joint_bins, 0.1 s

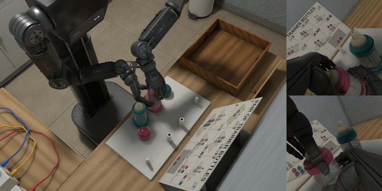R joints -4 1 -47 100 -71 -63 152, 462 7 85, 84 41 -34, 44 -90 0, 51, tips 12 7 105, 18 70 105, 4 71 105, -10 70 103, -23 66 91. L joints 85 27 -109 115 37 -68 89, 467 8 135, 0 0 -100, -96 28 0, 71, tips 12 3 105, 17 -81 106, 3 -81 105, -11 -81 102, -23 -80 90. Torso joints 800. Base. Camera 863 -430 1074, -38 36 -85, 76 65 -6

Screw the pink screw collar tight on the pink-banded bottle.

128 128 128 128 128 128 128 113 128 128 128 128 128 128 128 128 128 128 128 128 128 128 128 128 128 128 128 128 128 128 198 128 127 128 128 129 128 128 129 128 128 129 128 128 129 128 128 128 128 128
